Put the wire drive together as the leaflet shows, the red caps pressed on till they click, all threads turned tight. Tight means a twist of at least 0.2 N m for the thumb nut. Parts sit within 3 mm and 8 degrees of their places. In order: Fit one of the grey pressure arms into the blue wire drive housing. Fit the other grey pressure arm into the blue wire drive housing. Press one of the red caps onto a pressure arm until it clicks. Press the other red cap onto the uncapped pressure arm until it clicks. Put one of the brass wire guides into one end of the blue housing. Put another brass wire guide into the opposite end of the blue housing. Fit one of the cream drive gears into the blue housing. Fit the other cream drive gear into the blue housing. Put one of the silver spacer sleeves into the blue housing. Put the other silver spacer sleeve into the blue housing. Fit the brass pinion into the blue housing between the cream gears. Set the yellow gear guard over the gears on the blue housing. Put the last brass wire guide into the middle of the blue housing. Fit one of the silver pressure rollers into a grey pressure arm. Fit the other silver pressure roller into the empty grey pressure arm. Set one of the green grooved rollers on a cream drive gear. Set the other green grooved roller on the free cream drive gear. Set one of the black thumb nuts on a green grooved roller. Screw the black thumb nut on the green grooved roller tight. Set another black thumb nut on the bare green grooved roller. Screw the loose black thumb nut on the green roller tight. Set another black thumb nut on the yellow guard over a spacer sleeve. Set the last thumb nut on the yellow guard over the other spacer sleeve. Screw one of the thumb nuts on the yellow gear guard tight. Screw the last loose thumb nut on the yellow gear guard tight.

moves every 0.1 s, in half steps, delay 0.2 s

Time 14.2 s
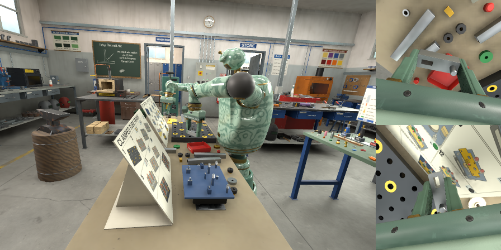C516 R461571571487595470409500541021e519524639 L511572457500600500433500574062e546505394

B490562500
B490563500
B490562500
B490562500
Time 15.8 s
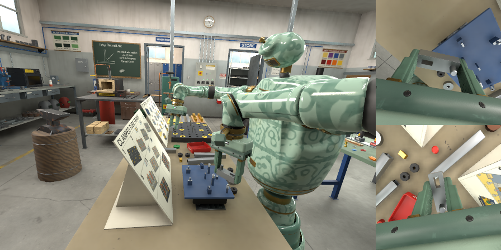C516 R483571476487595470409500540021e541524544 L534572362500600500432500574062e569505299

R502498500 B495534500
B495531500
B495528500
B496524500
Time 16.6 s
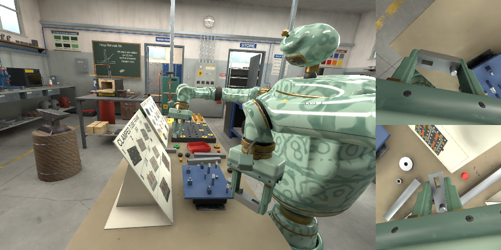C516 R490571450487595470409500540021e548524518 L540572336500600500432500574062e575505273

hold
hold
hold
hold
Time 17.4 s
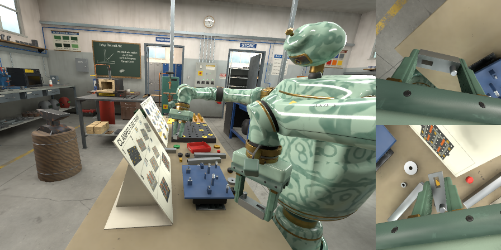C516 R491571446487595470409500540021e549524514 L541572332500600500432500574062e576505269

R521496458500412500500
R522496458500400500500
R522496462500394500500
R519496465500392502500
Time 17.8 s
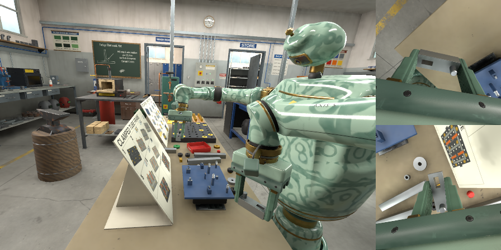C516 R494570440501595467400500498021e544523510 L541572332500600500432500574062e576505269

R518496469500392502500
R517498473501392502500
R516496475502392500500
R514496477500392500500
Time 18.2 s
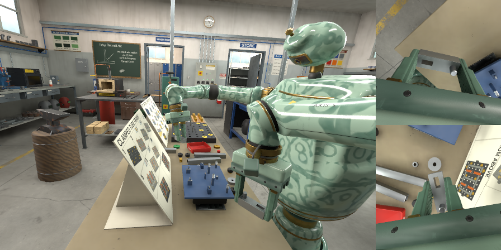C516 R497570433521594475423500437021e535518498 L541572332500600500432500574062e576505269

R511496478500394500500
R509498480500392502500
R507496479500392502500
R505496479500392500500
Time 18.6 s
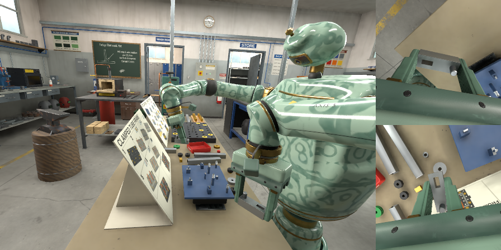C516 R500570428533594496489500401021e529511483 L541572332500600500432500574062e576505269

R505496479500392500500
R504498476500392500500
R504498474500392500500
R502498474500392502500
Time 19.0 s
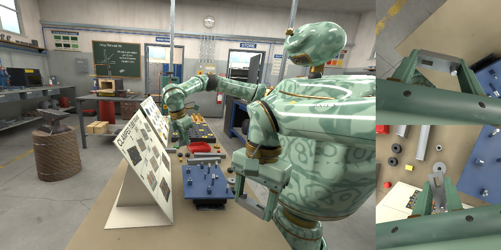C516 R501569424526594520561500421021e527504471 L541572332500600500432500574062e576505269

R501496471498394500500
R502496467498394500500
R502498466500394500500
R503498462500392502500
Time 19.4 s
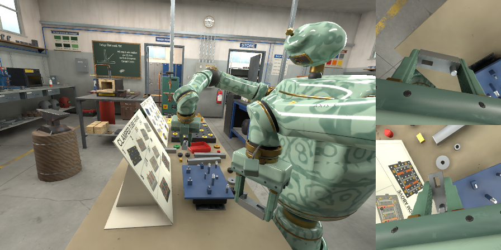C516 R502569418501594533600500496021e528498465 L541572332500600500432500574062e576505269

R504500460498392500500
R506502456498394500500
R509504455500396500500
R510506451500398500500
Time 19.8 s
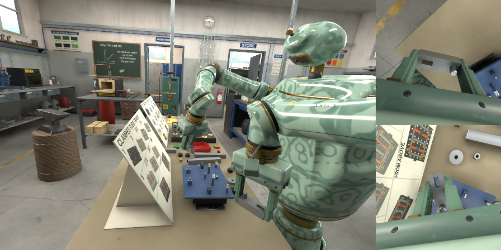C516 R502569410478594524574500568021e529494464 L541572332500600500432500574062e576505269

R511512453500410500500
R510520467498436500500
R506526485498464500500
R501522496498484500500
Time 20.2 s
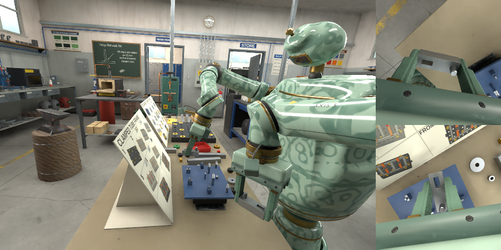C516 R504571401468595504511499599021e529494466 L541572332500600500432500574062e576505269

R500512500
hold
hold
hold
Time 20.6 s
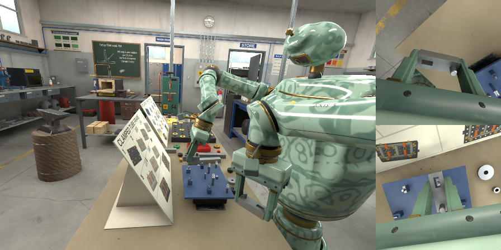C516 R504576399468595498494500600021e528497467 L541572332500600500432500574062e576505269

hold
R502498500
hold
hold
R502498500
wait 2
R505504497
R509510496
R512514495500498500500
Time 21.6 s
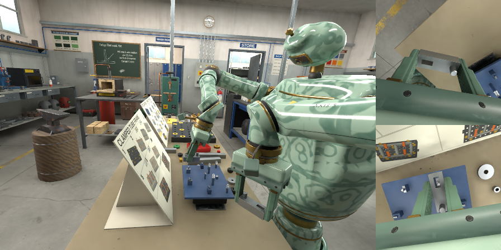C516 R504576399468595498494500600021e528497467 L541572332500600500432500574062e576505269

R509514496
R507516498
R504520499
R502520500
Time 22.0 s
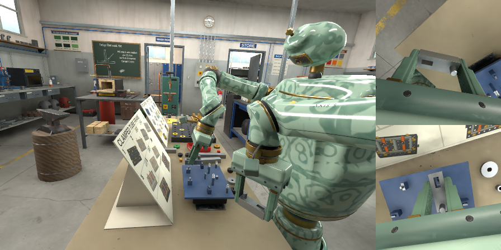C516 R506579398468595498493500600021e528498466 L541572332500600500432500574062e576505269

R500516500
hold
hold
R502498500
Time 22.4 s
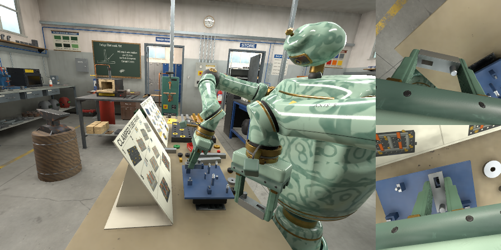C516 R506583398468595498493500600021e527501465 L541572332500600500432500574062e576505269

hold
R502502500
R502514500
R502528500
R500530500
R502526500
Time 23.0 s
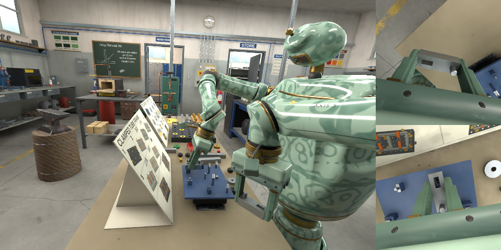C516 R507584398468595498493500600021e527502464 L541572332500600500432500574062e576505269

R502512500
hold
hold
R502502500500500498510
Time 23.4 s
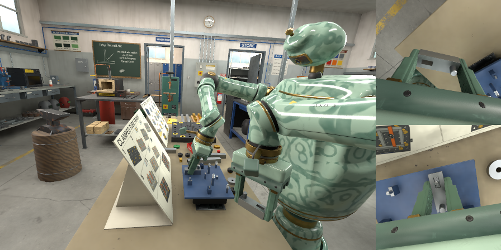C516 R506589398468595498494500600021e526505464 L541572332500600500432500574062e576505269

R502502500500500500507
R502502500500500500500
hold
R500494500
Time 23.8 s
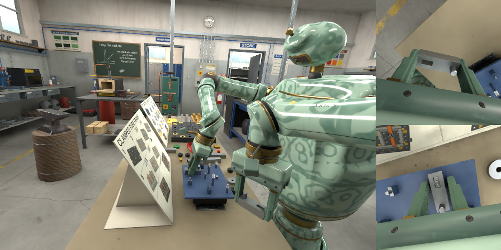C516 R506589398467595498494500600028e526505463 L541572332500600500432500574062e576505269

R500476500
R500454500500502500500
R503434505500514500500
R505422514500532498500
